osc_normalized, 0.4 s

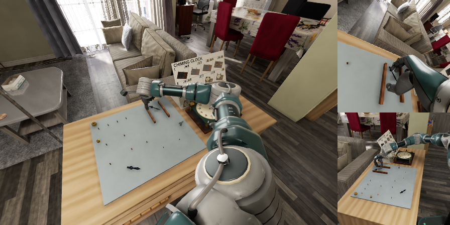R 575 -401 102, -2 0 -100, 77 -64 -1, 43, tips 15 18 124, 24 75 125, 6 76 125, -10 41 65, -22 40 59. Base. Head -49 47. Camera 105 -65 643, 45 -51 -74, -75 -66 0

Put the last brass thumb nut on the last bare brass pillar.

[0.334, 0.478, 0.001, -0.003, -0.002, 0.374, 0.12, 0.000, 0.000, 0.000, 0.000, 0.000, 0.000, 0.000, 0.000, 0.000, 0.000, 0.000, 0.000, 0.000, 0.000, 0.000, 0.000, 0.000, 0.000, 0.000, 0.000]
